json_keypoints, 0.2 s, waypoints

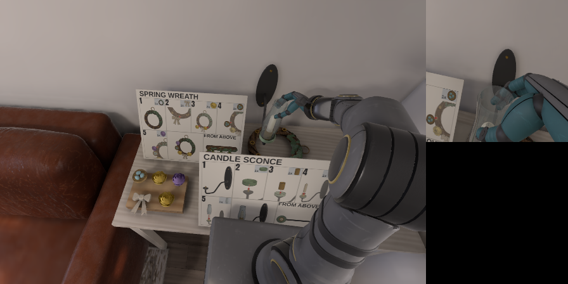R 497 13 298, 9 61 -79, 99 -12 2, 37, tips 13 13 104, 17 63 105, 4 64 106. Base. Camera 11 167 776, 57 7 -82, 12 -99 0
{"arm": {"points": [486.1, -60.3, 392.4, 468.4, 16.6, 297.6, 525.3, 9.5, 298.5], "thumb": [12.7, 13.4, 104.4], "index": [17.5, 62.5, 105.0], "middle": [4.2, 64.1, 106.0]}, "base": [0.0, 0.0, 0.000]}

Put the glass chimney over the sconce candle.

{"arm": {"points": [485.7, -60.9, 388.3, 475.5, 15.1, 293.6, 517.4, 9.9, 294.3], "thumb": [13.7, 27.4, 102.3], "index": [17.7, 54.2, 103.9], "middle": [4.4, 59.1, 105.0]}, "base": [0.1, -0.1, 0.000]}
